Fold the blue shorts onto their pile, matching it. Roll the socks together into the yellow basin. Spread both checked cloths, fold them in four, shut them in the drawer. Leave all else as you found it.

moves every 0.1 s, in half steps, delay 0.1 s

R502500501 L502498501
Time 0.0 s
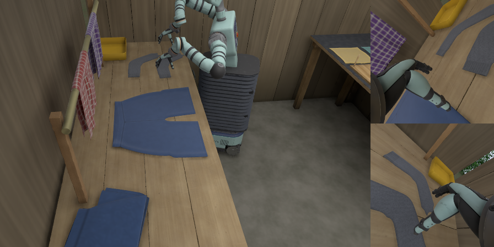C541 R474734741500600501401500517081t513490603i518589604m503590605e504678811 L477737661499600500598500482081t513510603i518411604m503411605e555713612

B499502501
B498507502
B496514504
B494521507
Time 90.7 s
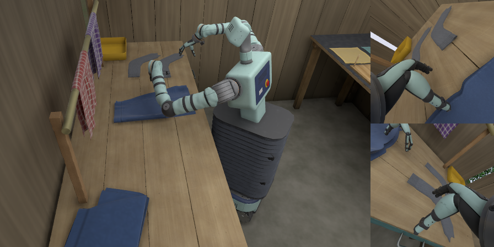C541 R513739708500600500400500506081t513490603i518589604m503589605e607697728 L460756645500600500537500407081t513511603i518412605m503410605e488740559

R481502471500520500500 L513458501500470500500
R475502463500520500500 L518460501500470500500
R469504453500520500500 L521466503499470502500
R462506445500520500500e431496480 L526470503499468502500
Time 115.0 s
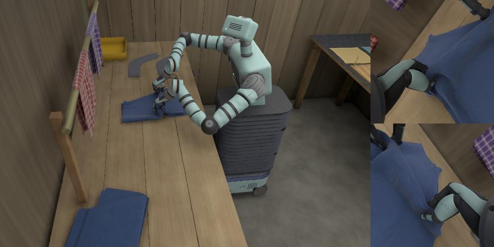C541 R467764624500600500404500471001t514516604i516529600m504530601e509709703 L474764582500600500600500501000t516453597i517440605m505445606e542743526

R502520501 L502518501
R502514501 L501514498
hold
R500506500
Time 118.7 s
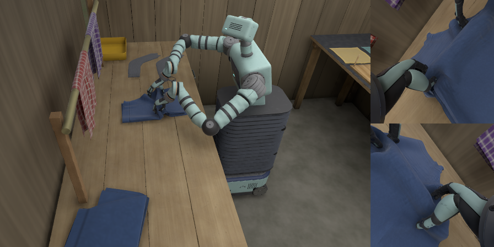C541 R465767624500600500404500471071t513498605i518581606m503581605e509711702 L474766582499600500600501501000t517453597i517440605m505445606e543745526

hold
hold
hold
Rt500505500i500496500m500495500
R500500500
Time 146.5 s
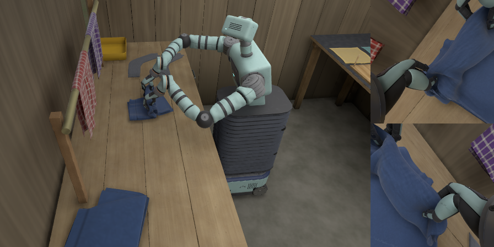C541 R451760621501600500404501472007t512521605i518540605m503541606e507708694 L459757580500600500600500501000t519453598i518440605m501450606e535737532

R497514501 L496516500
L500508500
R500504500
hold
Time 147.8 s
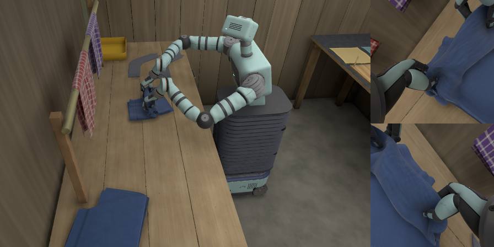C541 R450762621501600500404501472012t512523604i518547606m503549606e507709694 L459760580500600500600500501003t517459600i518441605m502446605e535738532

Rt500479500i498527497m501519498 Lt496537501i500487500m501484500
Rt501484499i499512499m500511499 L502500501t498524498i500494500
Ri499503500m500505499 Lt499506499i500499500m500497500
Rt500499500m500501500 Lt500496500
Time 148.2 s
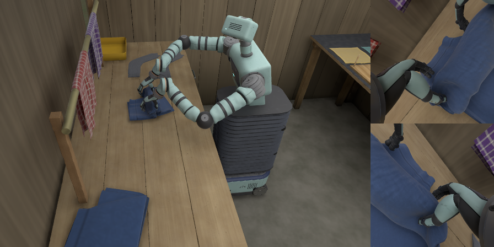C541 R450762621500600500404500472060t513501604i518575605m504573605e507709694 L459760580500600500600500501062t512501604i518426605m504427605e535738532

Rt500505500 Lt501493501
Ri500499500
hold
Lt500499500
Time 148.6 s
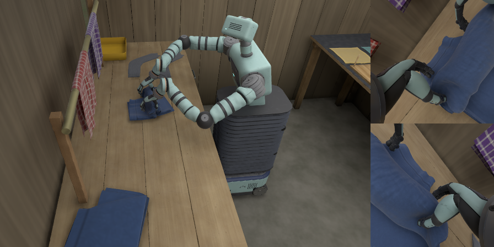C541 R450762621500600500404500472056t513505604i517573605m504573605e507709694 L459760580500600500600500501055t513495604i518427605m504427605e535738532

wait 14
R502486501 L503488499
R504470502 L503476499
R504456500e501470503 L504464502
R506448501 L504456502
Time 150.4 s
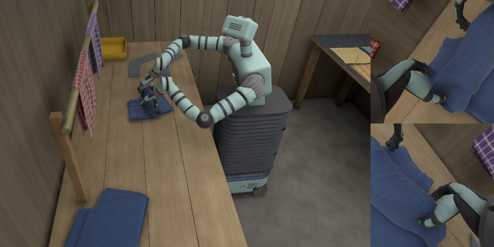C541 R450758621500600500404500472056t513505604i517573605m504573605e507706694 L459756579500600500600500501055t513495604i518427605m504427605e534736532

R508448502 L506458501
R509458500 L509464500
R511470504 L511472501
R517478507 L514478503
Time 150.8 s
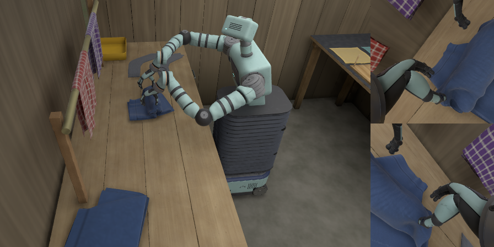C541 R451748621500600500404500472056t513505604i517573605m504573605e508700696 L460748580500600500600500501055t513495604i518427605m504427605e533732532

R525482514 L526482507
R531484522 L540484511
R540488527 L550488514
R543492530 L556490515
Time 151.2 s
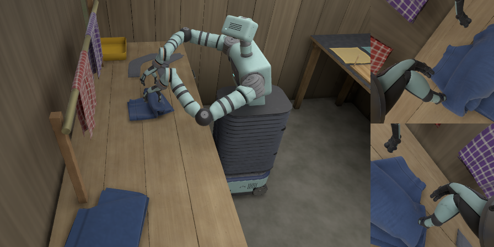C541 R457744625500600500404500472056t513505604i517573605m504573605e510698702 L466744581499600500600501501055t513495604i518427605m504427605e534732529

R537496527 L550494514e508506490
R531498519 L537498511
R517498511 L519500506
hold
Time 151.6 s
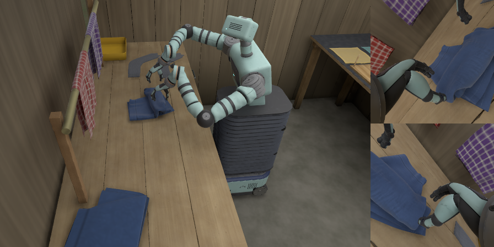C541 R464743630500600500404500472056t513505604i517573605m504573605e512696708 L476743584499600500600501501055t513495604i518427605m504427605e535732528

L503500499
hold
R503500499
hold
hold
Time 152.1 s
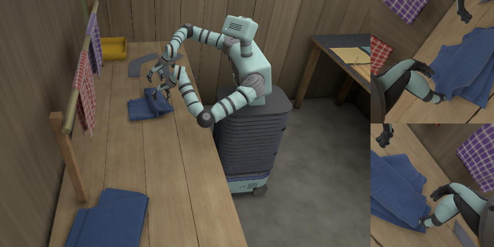C541 R464743630500600500404500472056t513505604i517573605m504573605e512696708 L476743584500600500600500501055t513495604i518427605m504427605e535732528

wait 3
R504500502501500503500t500505500i500496500m500497500 L506502506t500497500i500503500m500503500
R505500503500500504500t500507500i500494500m500495500 L510504510501500503500t500495500i500505500m500505500
R508500507497500505500i500494500m500495500 L516506516499500506500t500495500i500505500m500505500
R511500509497500505500t500505500i500495500m500495500 L519510520501500507500t500495500i500505500m500505500
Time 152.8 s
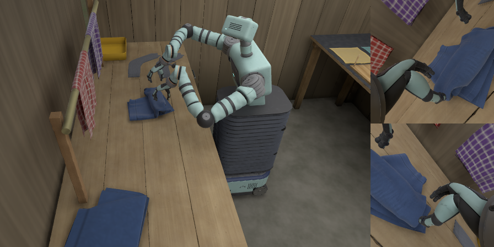C541 R465744631498600500404498472047t513510604i517569605m504569605e512696709 L477744586498600500600502501048t513491604i518430605m504431605e536733528

R511500509499500506500t500505500i500495500m500495500 L519512520501500507500t500495500i500505500m500505500
R511500509499500506500i500495500m500495500 L519512520499500506500i500505500m500505500
R511502509499500506500t500504500i500495500m500495500 L519514520499500506500t500496500i500505500m500505500
R512502511499500506500t500504500i500495500m500495500 L517514519501500507500t500496500i500505500m500505500
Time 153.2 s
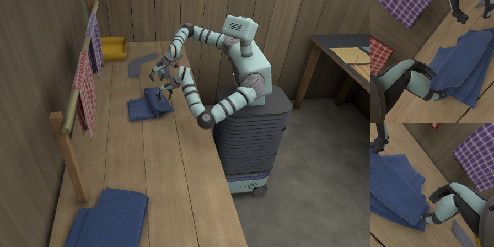C541 R467744632494600498404493472036t513515604i517563605m504563605e514697712 L481747590493600500600507501037t513486604i517436605m504437605e536736529

R512502511497500505500i500496500m500495500 L515514518501500507500t500496500i500505500m500505500
R512502511497500505500t500503500i500496500m500495500 L514516517500500504500t500496500i500505500m500505500
R512502511499500506500t500503500i500496500m500495500 L512516516500500504500t500496500i500505500m500505500
R512504511499500506500t500503500i500496500m500495500 L511516517501500507500t500496500i500505500m500505500
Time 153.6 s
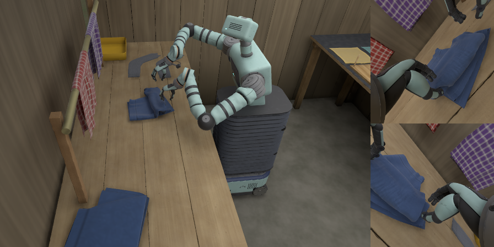C541 R469744635489599497405489472026t513518604i517557605m504557605e515697716 L483750594489599500599511501027t513482604i517443605m504443605e537739530

R512504511498500508500t500503500i500496500m500495500 L509518516501500507500t500496500i500505500m500505500
R513504514498500508500t500503500i500496500m500495500 L508520514499500506500t499495500i500505500m500505500
R513506514499500506500t500503500i501496500m500495500 L508520514498500508500t499495500i500505500m500506500
R513508514499500506500t499503500i501495500m500495500 L507520516500500509500t500495500i500505500m500506500
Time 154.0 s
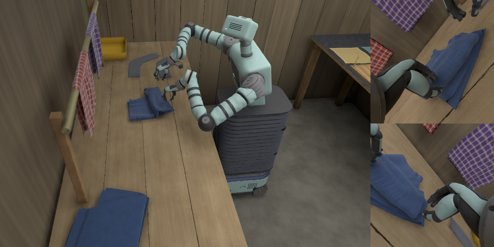C541 R471745638484599495405483472017t513522604i517553605m504551605e517699720 L485754597483599499599517501015t513477605i517449605m504449606e538743532

R513510514499500506500t499504500i500495500m500495500 L506524515501500507500t500495500i500505500m500506500
R513512514498500508500t500504500i500495500m500495500 L507524513501500507500t500495500i500506500m500506500
R514512517498500508500t500504500i500495500m500495500 L507524513501500507500t500495500i500506500
R514512517497500505500t500504500i500495500m500496500 L505524512501500507500t500495500
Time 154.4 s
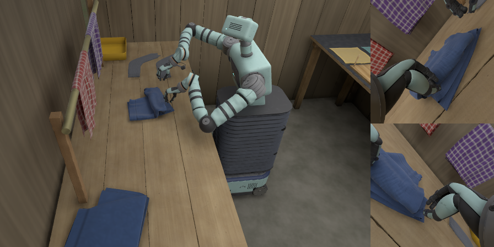C541 R473748641478597494407477472007t513526604i518547605m504545605e520701724 L486759600478597500597522501003t513471605i517455606m504456606e540747533

R511510513498500504500t500504501i500496500 L503520511t500495500
R510506508500500504500t500504501 L502514505500500504500t500495500
R507504504t500505500 L501510503t500495499i500504499m500502499
Rt500507500 L500506500t502484493i499511495m500506497
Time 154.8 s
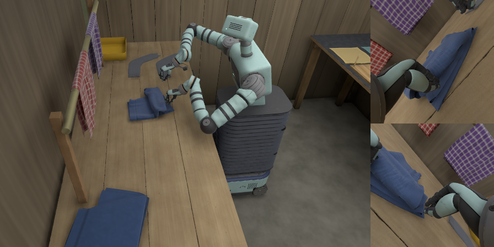C541 R475750643475597493407474473000t513530605i518543606m504542605e522702726 L486763602474597500597526501000t513466605i518457606m504458606e541749534

Rt500506498i499496499m500498499 L500506500
Rt502517493i498489495m500495497 L499508497t502489495i499508496m500503498
Rt502514494i499490496 L499508497t501499499i500502499m500499500
Rt502512496i500492497m500497499 L500508500t501498500i500505499m500502500
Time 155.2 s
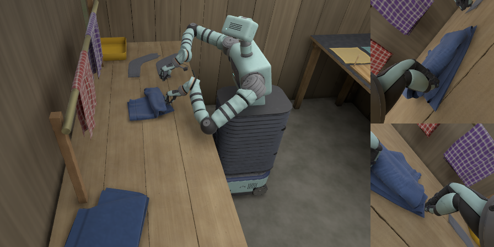C541 R475750643475597493407474472000t512536604i516542605m504540604e522702726 L485765602474597500597526501000t512464604i518458605m503460604e542749533

Rt501502499i502497499m500501500 L500510500t502485494i498513495m501506498
Ri500498499m500501500 L500510500t504471484i497522488m501511494
Rt501501499 L498508499t506466478i495525485m501513492
Rt501503499m500499500 L498508499i495521486
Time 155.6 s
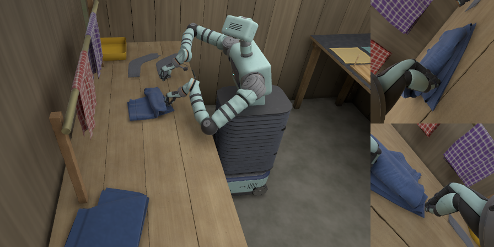C541 R475750643475597493407474472000t512534604i518541605m503541605e522702726 L485767602474597500597526501000t512461603i518463604m504461605e542750533

L500506500t506470481i496520487
L500504500
hold
Ri501500500 Lt507470480i496520486
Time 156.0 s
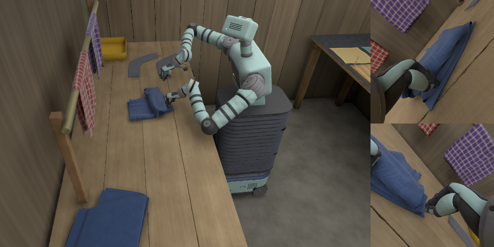C541 R475750643475597493407474472000t512533604i518540605m503541605e522702726 L484768602474597500597526501000t511460602i518464603m504461605e542750533

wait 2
Ri500501500 Li496520487
Rt500503499
hold
L503500499
L507500499
L512500500
L521500500
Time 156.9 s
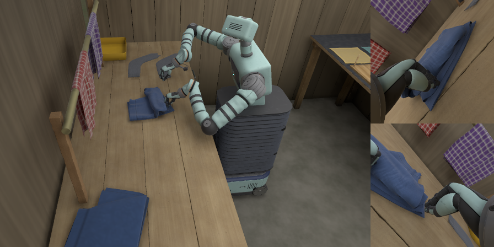C541 R475750643475597493407474472000t512533604i518540605m503541605e522702726 L485768602474597500597526501000t511460602i518464603m504461605e543751533

L527500501
L530500500
L530500500
L528500499
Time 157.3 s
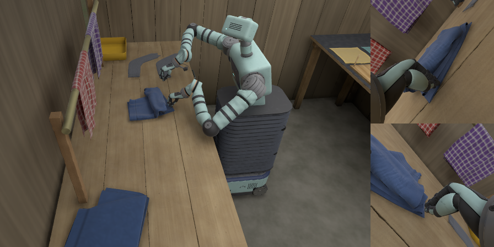C541 R475750643475597493407474472000t512533604i518540605m503541605e522702726 L491768602474597500596526501000t511460602i518464603m504461605e545753533

L528500499
L530500500e508506498
L529500502
L527500501
